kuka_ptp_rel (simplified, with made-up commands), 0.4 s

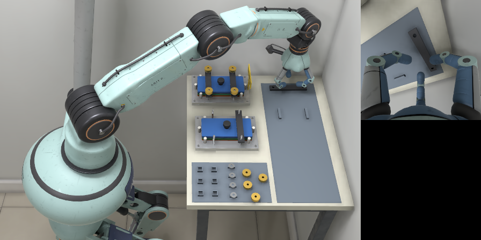R joints -27 52 50 -5 69 -4, 573 297 41, -1 -1 -100, 84 53 -1, 41, tips 0 -29 133, 24 14 132, -25 14 132. Torso joints 192. Base. Camera 194 -843 1209, 0 64 -77, 100 -1 -1

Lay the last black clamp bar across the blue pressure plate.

PTP_REL {A1 -0.01, A2 1.11, A3 0.21, A4 0.00, A5 -1.61, A6 1.96}
GRIP(40.7)
